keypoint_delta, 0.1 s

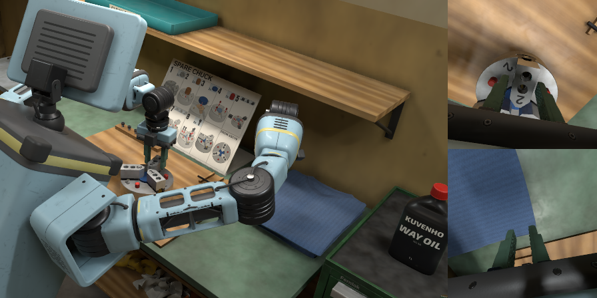R 215 732 1108, 0 100 -1, -68 0 -73, 22. L -123 788 1239, 0 100 0, 92 0 -39, 43. Base. Camera 893, 6 50 86, 99 -11 0

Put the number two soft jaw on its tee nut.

R500500500 L501500500504500498494500502 B500500500
